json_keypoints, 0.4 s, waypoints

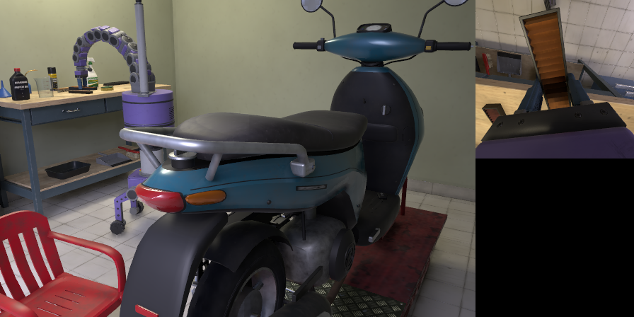R 580 -212 978, 0 0 -100, 10 100 0, 49. Base. Camera -986 2742 1306, 13 -95 -27, -99 -13 0
{"arm": {"points": [579.6, -211.2, 1098.3, 576.3, -246.1, 978.4, 583.2, -177.1, 978.2]}, "base": [0.0, 0.0, 0.000]}

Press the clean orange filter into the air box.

{"arm": {"points": [580.1, -220.2, 1096.6, 577.2, -249.2, 976.4, 583.1, -189.8, 976.7]}, "base": [0.9, 10.6, 0.032]}
